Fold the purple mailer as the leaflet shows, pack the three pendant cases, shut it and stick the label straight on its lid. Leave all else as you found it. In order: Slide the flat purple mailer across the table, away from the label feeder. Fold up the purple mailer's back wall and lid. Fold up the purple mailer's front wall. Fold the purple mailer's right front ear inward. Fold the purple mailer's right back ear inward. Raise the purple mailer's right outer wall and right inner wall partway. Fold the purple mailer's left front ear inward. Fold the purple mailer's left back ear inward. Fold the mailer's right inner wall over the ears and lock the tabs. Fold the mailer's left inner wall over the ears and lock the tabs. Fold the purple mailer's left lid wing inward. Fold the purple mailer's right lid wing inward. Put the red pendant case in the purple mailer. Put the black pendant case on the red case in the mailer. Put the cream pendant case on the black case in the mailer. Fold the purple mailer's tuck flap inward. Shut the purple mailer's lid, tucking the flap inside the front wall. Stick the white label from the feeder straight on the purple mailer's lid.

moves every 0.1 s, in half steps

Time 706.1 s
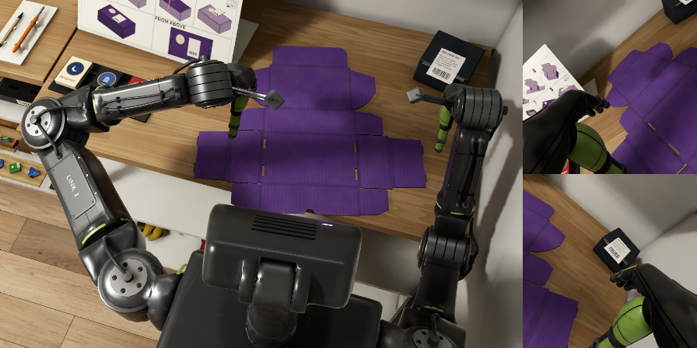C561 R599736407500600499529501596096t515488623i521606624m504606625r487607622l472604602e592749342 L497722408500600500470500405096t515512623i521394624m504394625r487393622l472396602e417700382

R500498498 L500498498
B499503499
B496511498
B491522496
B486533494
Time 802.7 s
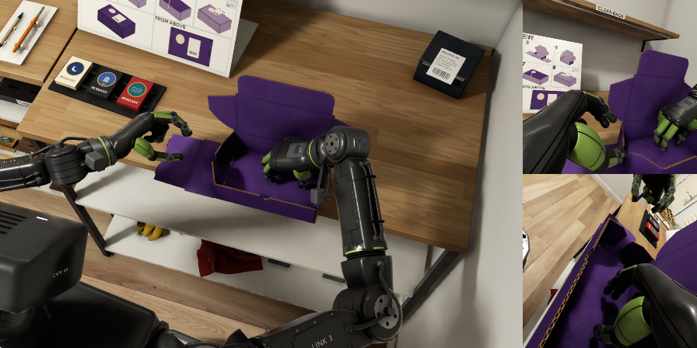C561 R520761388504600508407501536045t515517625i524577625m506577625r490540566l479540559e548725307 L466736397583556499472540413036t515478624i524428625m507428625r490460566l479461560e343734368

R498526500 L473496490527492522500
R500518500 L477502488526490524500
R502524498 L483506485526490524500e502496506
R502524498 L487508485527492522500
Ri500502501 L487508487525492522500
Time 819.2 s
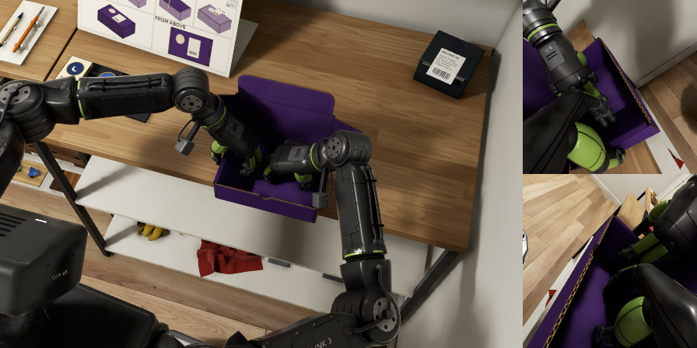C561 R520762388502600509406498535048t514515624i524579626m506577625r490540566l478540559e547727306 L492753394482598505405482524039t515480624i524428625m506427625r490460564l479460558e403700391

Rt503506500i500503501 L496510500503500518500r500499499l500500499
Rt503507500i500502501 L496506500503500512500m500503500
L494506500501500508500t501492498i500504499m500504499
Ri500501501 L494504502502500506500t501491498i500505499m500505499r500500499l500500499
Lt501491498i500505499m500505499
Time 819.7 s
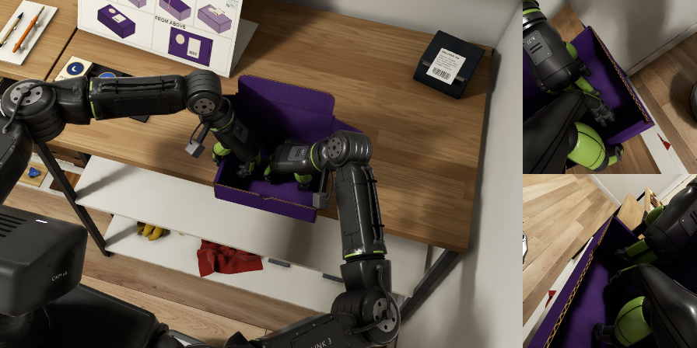C561 R520762388502600509406498535045t516518624i524578626m506577625r490540566l478540559e547727306 L490754395471595508407470523028t515474623i524432625m506430624r490459563l479460557e407698389

Ri500501500 L496500502500500504500t501492499i499505499m500505499r499500499l500500499
L494500502t501490498i499505499m500505499r499500499
Rt501503500 L494500502500500498500t501490498i499506499m500505499r500499499l500500499
L492498503499500492500t501490498i500507499m500506499r500499499
Ri500500501 L490496503497500492500t501489497i500508498m500508498r500499499
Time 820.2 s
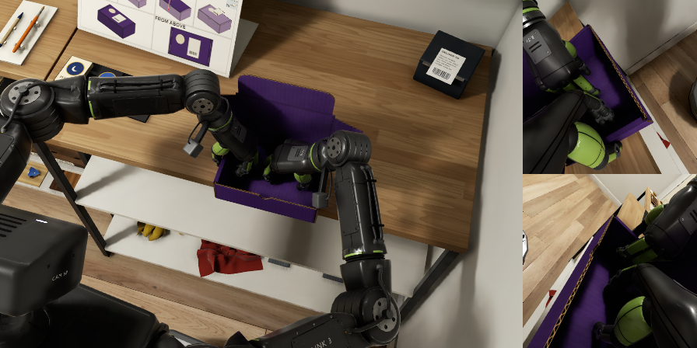C561 R520762388502600509406499535044t516519624i524579625m506577625r490540566l478540559e547727306 L489754395472596507407471523022t515469623i523434625m506432625r490459561l478460556e406698390

Rt500502500i500499500 L490496503497500492500t501488497i499509498m499509497r500500499l501499499
L492496503499500492500t501487496i499510497m499510496r500500499
Rt500501500 L490496503498500494500t502487496i498511497m499511496r500500499
L492496503t502486496i499512497m500512496r500500499l500500499
Rt500501501i500498501 L494496504500500500500m500513496r500500499
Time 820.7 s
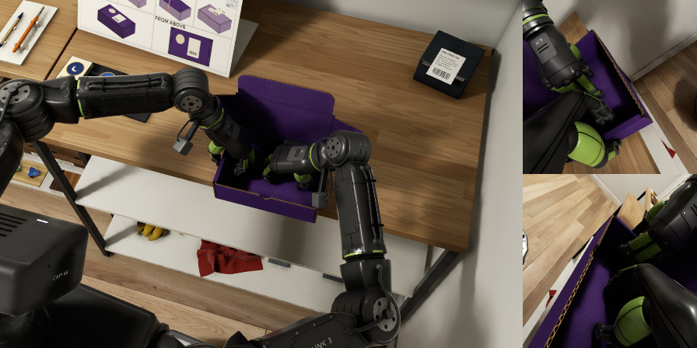C561 R520762388502600509406499535044t516518624i524578625m506577625r490540566l478540559e547727306 L488754395478597505406478524018t515466623i524434625m506433625r490459560l479459555e401700391

Lt502486495i498514496m500513495l500500499
Rt499500501 L494498504t502484494m499514494r500499499
Ri500498500 Li498515495
Lt502483494i498515495m499515494r500499499l500500499
Rt499500500 Lt503482493
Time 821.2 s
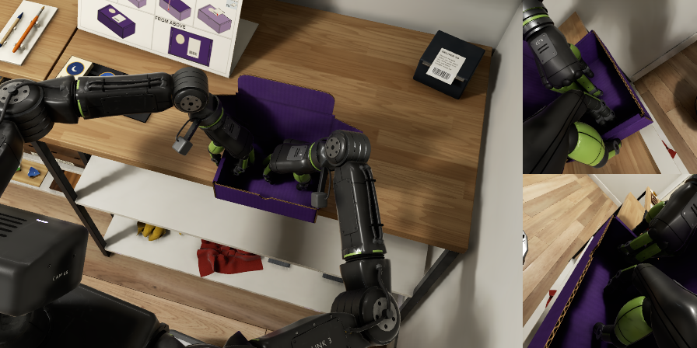C561 R520762388502600509407499535044t516518625i524578626m506577625r490540566l478540559e547727306 L488754395479598506405478524017t515466623i524435625m506433625r490458559l478459553e401700391

Ri501498500 Lt503481493i498516495r500500499
Rt499500500 Lt503480492i498516494m499515493l500499499
Rt499500500 Lt503478491i497517494m499516493r500500499
Rt498500500i500498500 Lt503478491i497516494
Lt503479491m499511496r499500499
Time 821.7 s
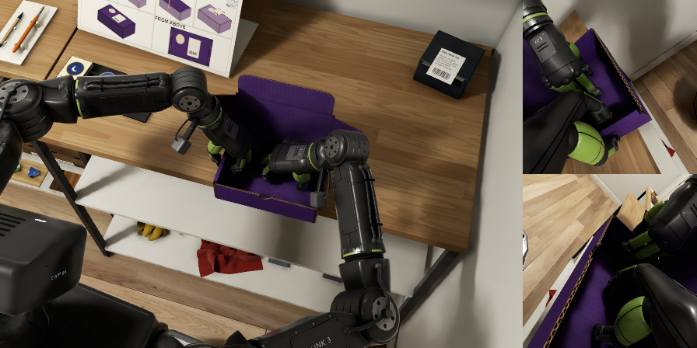C561 R519762388503600509407499536045t516516624i524576625m506577625r490540566l478540559e547727306 L487754395478597505406477524005t516461622i523442624m506441622r490458558l478459552e401700391

Lt503478490i498514494m499512495
L500492500t503476489i498516494m500513495r500499499l501500499
L500486502t503474488m500514494
Rt498501500 L500484502
L500486500t503474488i497518493m499515493r500500499
Rt497501500
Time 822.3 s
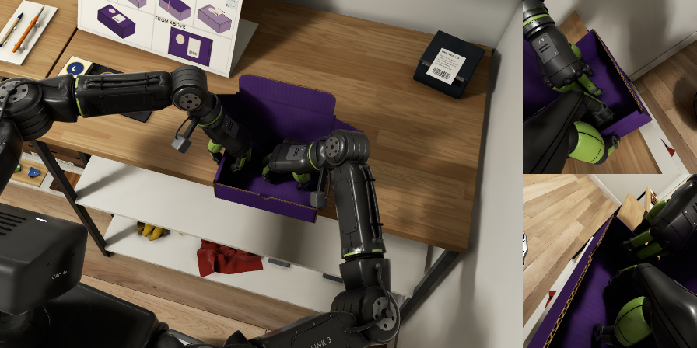C561 R519762389502600509407499536045t516516624i524576625m506577625r490540566l478540559e547727306 L487753395478597506406477524005t516461623i524442625m506441624r490457557l479459551e401699391

Ri501499501
hold
hold
L498500500498500496500
Ri500499501 L498510500499500492500
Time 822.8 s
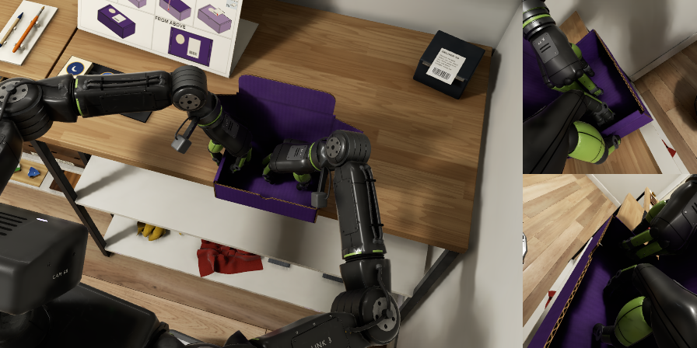C561 R520762388502600509407498536045t516517624i524577626m506577625r490540566l478540559e547727306 L488753396479598505405479524004t516461623i525443625m507442624r490457556l479459551e400700391

Rt496501500 L496516500499500492500
L496524500496500494500t502472486
Ri501500500 L496534500496500494500
L494540500496500494500t502475488i496513494m498511494
L494538502t502479491i497507497m499506498l500499500
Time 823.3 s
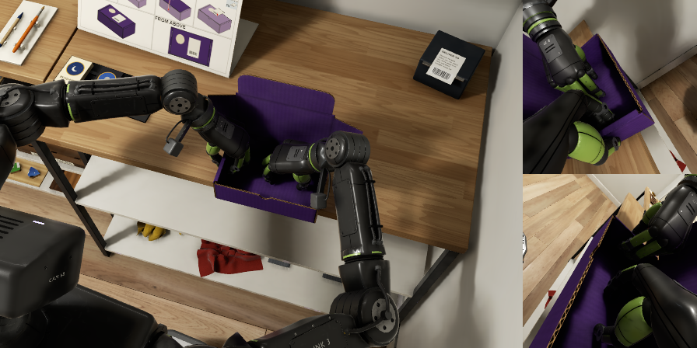C561 R519762388502600509407498536045t515517624i523576625m506577625r490540566l478540559e547727306 L488755395489599504404488524004t515464623i525446624m507445622r490457556l479459551e396704391

L494538502t502485495i498504499m499503500
Lt501494499i500501500m500501500l500501500
Lt501501500i501499500m501499500l500501500
L494528502t500502500i501497500m501497500
hold
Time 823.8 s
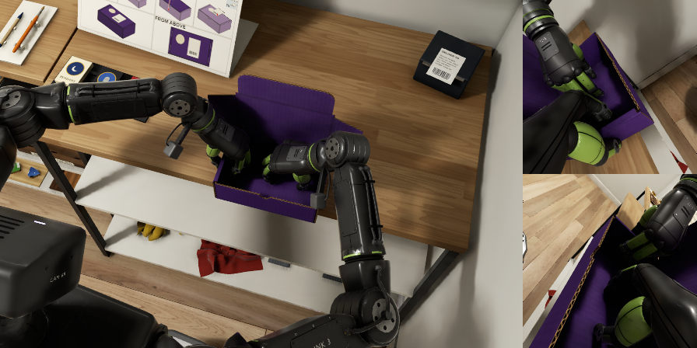C561 R519762388502600509407499536045t515517624i523577625m506577625r490540566l478540559e547727306 L488757395489599504404488524009t515467624i525444624m507443622r490457554l478459551e396705391

Rt498501501i502500501
Lt500502499i501497500
L492526501r500501502
Ri502499500 Lt500502499r500501503
Lt500501500
